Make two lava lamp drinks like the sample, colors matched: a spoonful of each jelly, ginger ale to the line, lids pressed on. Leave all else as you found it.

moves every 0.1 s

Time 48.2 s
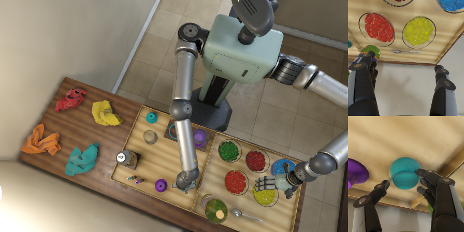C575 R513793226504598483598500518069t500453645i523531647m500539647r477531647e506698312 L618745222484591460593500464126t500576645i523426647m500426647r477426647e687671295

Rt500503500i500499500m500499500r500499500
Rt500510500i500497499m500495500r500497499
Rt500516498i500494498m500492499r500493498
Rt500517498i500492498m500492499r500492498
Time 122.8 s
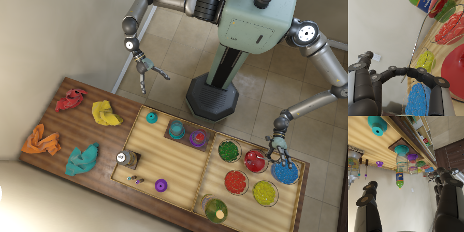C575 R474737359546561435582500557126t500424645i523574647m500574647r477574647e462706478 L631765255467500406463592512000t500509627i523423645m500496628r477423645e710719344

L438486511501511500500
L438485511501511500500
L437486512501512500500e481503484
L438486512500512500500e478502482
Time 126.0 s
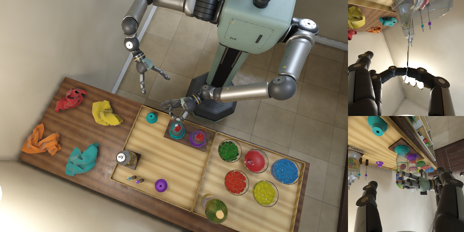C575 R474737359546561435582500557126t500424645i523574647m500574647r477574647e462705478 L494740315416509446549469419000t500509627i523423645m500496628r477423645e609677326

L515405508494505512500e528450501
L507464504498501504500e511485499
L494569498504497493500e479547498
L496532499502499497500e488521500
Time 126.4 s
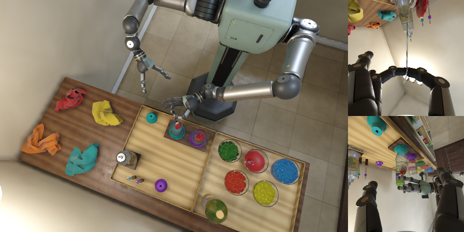C575 R474737360545561435582500557126t500424645i523574647m500574647r477574647e462706479 L495738316416507447549469419000t500509627i523423645m500496628r477423645e611675326

L507429504496503508500e520458503
L506468502498501503500e509483500
L496572498505497492500e479548498
L491564496505497491500e485546495
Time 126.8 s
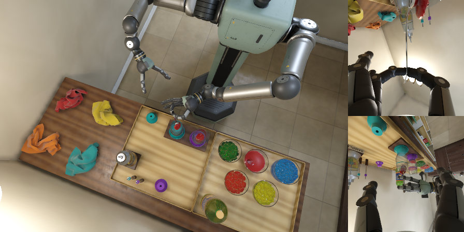C575 R474737360545561435582500557126t500424645i523574647m500574647r477574647e462706479 L495739316416509446549469419000t500509627i523423645m500496628r477423645e611675326

L494485498e513505493
L500462499e518490494
L504480502e509497497
hold
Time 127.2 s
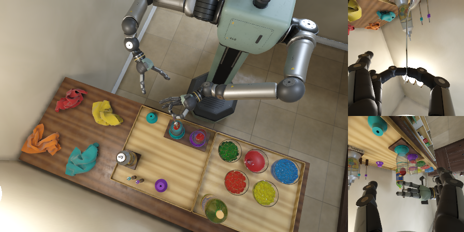C575 R474737359546561435582500557126t500424645i523574647m500574647r477574647e462706478 L494728315417509446549469419000t500509627i523423645m500496628r477423645e615675324

hold
hold
hold
hold
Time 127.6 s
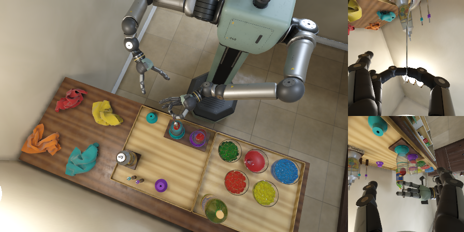C575 R473737359546561435582500557126t500424645i523574647m500574647r477574647e462705478 L493729315417510446549469419000t500509627i523423645m500496628r477423645e615675324

L503499501
hold
hold
hold
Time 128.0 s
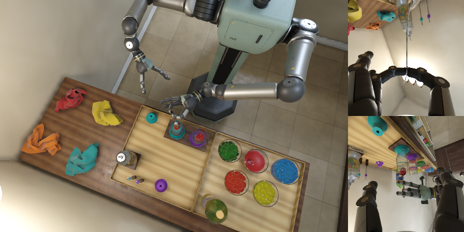C575 R474737359546561435582500557126t500424645i523574647m500574647r477574647e462705478 L494729315417509446549469419000t500509627i523423645m500496628r477423645e615675324

hold
hold
hold
hold
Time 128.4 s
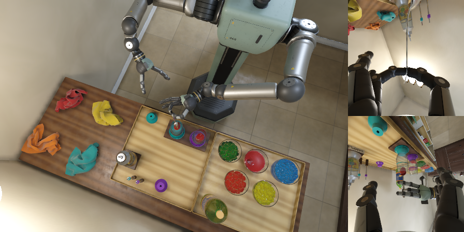C575 R474737359546561435582500557126t500424645i523574647m500574647r477574647e462705478 L494729315417509446549469419000t500509627i523423645m500496628r477423645e615675324

hold
hold
L502531500501500501500
L503546501501500502500
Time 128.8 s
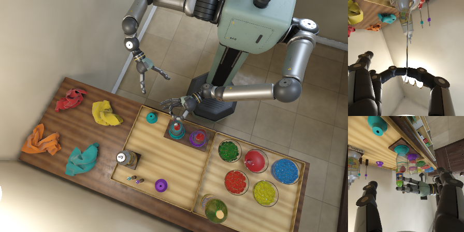C575 R474737359546561435582500557126t500424645i523574647m500574647r477574647e462705478 L494738315417510446549470418000t500509627i523423645m500496628r477423645e613677324

L510476505496502508500e494477508
L515407508493504512500e520440506
L506477504498501502500e505487501
L495571497504497492500e479547498
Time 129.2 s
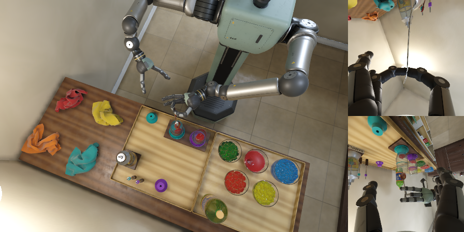C575 R474737360546561435582500557126t500424645i523574647m500574647r477574647e462706478 L496728316415503447550470418000t500509627i523423645m500496628r477423645e614668326

L498519499501499498500e492513500
L508428505496503508500e520458503
L504479503499501502500e507490499
L496572498505497492500e480549498
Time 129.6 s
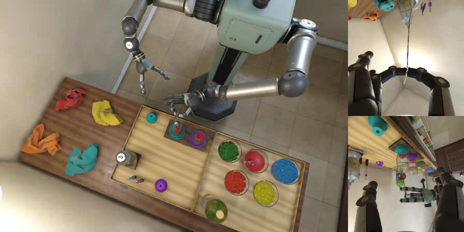C575 R474737359546561435582500557126t500424645i523574647m500574647r477574647e462706478 L496722315415500448550470419000t500509627i523423645m500496628r477423645e614668326

L500519500501499498500e492513500
L509429505495503508500e519458503
L504480502499501502500e505490500
L494576498505497491500e480551497
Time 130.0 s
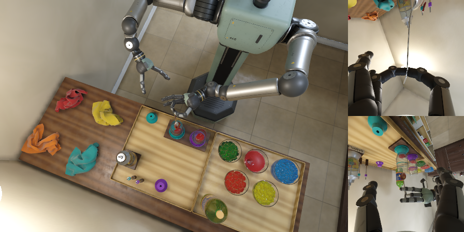C575 R474737360546561435582500557126t500424645i523574647m500574647r477574647e462705478 L496729316415503447550471418000t500509627i523423645m500496628r477423645e614667326

L490556496505497491500
L495482497
L502461500500500500500
L505483503
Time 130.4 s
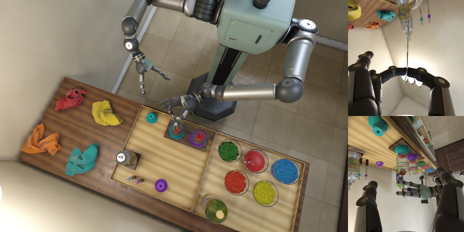C575 R474737359546561435582500557126t500424645i523574647m500574647r477574647e462706478 L494729314416509446550470419000t500509627i523423645m500496628r477423645e615675324

L503496502
hold
hold
hold
